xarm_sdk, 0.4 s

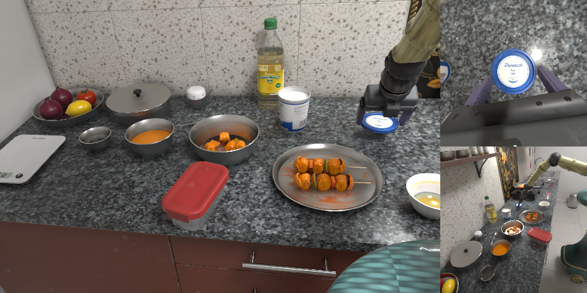R 748 6 63, 44 1 -90, 1 -100 0, 95. Camera -146 234 583, 81 19 -56, 18 -98 -8
arm.set_servo_cartesian([748.4, 5.8, 63.3, -179.9, -26.0, 0.5])
arm.set_gripper_position(737)

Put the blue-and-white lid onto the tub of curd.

arm.set_servo_cartesian([767.7, 50.0, 135.5, -179.9, -25.9, 0.6])
arm.set_gripper_position(718)
